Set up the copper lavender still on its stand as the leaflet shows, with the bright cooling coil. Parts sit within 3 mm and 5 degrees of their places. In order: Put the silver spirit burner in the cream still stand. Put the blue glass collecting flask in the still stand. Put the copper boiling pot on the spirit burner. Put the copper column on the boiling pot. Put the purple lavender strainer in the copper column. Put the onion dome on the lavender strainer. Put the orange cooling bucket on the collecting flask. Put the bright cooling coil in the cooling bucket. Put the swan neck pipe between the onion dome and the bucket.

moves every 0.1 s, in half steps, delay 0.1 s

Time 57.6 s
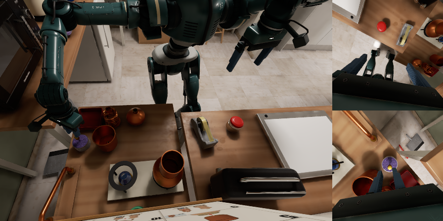C556 R420650316495599487407500538027e414573394 L571580355500600500407500462110e626536406

R500520500
R500512500
hold
R500500500
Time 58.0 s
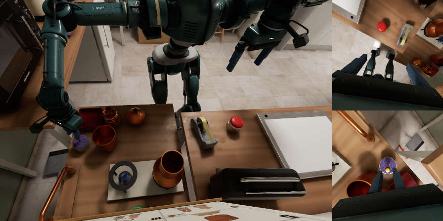C556 R420654317494599487408500539027e414574394 L571580355500600500407500462110e626536406

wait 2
R502508498
R502518498
R500528498
R500532500
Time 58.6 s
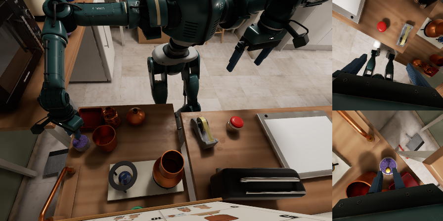C556 R420656316494599487408500539027e414574393 L571580355500600500407500462110e626536406

R500532500
R500524500
R500514500
R500508502
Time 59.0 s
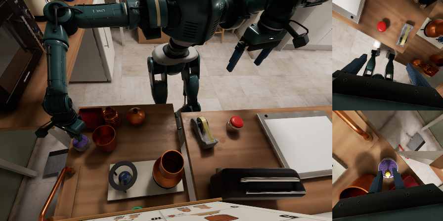C556 R420662316494599487408500539027e415575391 L571580355500600500407500462110e626536406

R500504500
R500502500
hold
R500500500500500500481
